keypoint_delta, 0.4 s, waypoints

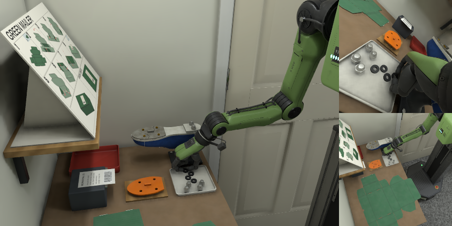R 58 712 895, -2 99 10, -99 0 -17, 8, tips 18 31 107, 18 62 108, 7 45 63, -10 43 55. Base. Camera 1494, 0 46 89, 100 0 0

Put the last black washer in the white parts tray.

R500501500495499499504500501t501500500i500500501m500499501r500500500 B500500500
